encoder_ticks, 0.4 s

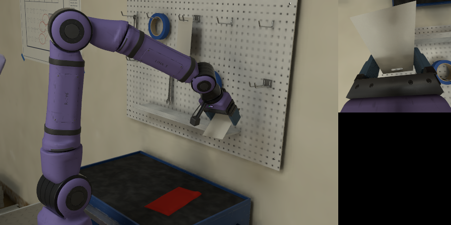R joints -3 -2 -27 117 31 31 -53, 733 -242 370, 64 2 -77, -10 99 -6, 79. Camera -323 -1103 741, 66 71 -26, 74 -68 3
2014,2027,1740,3384,2402,2405,1442,79

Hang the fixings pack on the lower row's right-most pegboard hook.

2032,2041,1723,3305,2434,2456,1481,73
